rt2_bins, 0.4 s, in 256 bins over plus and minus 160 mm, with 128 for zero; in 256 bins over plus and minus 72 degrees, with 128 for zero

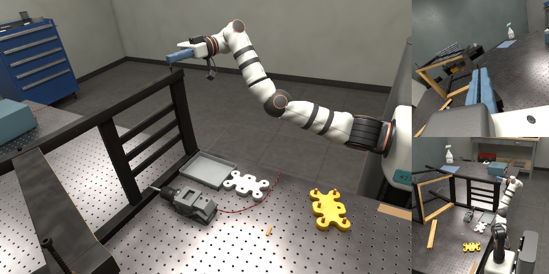R 247 -706 368, 91 -42 -2, -42 -89 -15, 3. Camera 876 -182 627, -68 -47 -56, -51 86 -10

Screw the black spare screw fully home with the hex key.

0 129 127 128 132 137 113 255
